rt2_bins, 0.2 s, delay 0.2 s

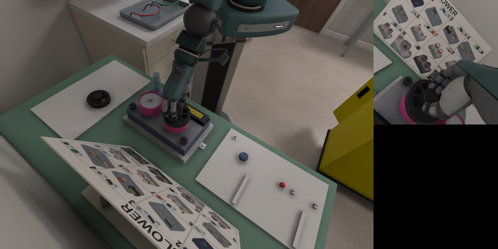R 384 -335 153, 0 0 -100, 67 -74 0, 27, tips 15 24 124, 24 66 126, 7 66 125. Base. Camera 716 -421 563, -54 20 -81, 26 96 6

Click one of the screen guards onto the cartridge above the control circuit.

0 128 128 127 128 128 128 222 128 128 128 128 128 128 128 128 128 128 128 128
